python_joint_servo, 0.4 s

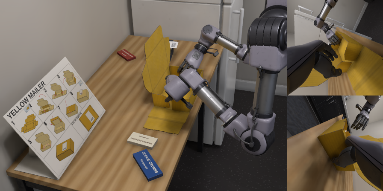R joints 13 -2 96 49 -92 -109, 508 -108 871, 47 27 -84, -34 93 11, 4, tips 15 45 123, 22 65 123, 5 63 126, -12 64 121, -32 65 109. L joints -10 11 132 51 -75 -79, 426 171 954, 58 -12 -80, -8 97 -21, 38, tips 15 -20 124, 23 -73 125, 5 -73 125, -13 -74 122, -39 -98 105. Torso joints 592. Base. Camera -237 1206 1809, 50 -65 -57, -82 -57 -7
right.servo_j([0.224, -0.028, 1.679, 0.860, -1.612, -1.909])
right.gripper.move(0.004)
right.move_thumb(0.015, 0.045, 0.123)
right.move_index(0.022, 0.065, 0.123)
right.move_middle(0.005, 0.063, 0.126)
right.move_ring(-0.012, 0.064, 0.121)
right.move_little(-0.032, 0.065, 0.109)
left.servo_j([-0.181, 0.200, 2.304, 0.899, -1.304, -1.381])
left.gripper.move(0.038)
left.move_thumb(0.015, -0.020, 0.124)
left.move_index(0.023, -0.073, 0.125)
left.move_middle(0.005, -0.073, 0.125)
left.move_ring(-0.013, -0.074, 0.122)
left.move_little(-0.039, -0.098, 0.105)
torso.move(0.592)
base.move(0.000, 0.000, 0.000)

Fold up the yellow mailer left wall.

right.servo_j([0.201, -0.029, 1.677, 0.866, -1.576, -1.952])
right.gripper.move(0.000)
right.move_thumb(0.020, 0.075, 0.107)
right.move_index(0.022, 0.061, 0.122)
right.move_middle(0.005, 0.049, 0.121)
right.move_ring(-0.012, 0.061, 0.120)
right.move_little(-0.032, 0.064, 0.109)
left.servo_j([-0.158, 0.467, 2.269, 1.129, -1.301, -1.037])
left.move_thumb(0.015, -0.019, 0.124)
left.move_little(-0.039, -0.095, 0.107)
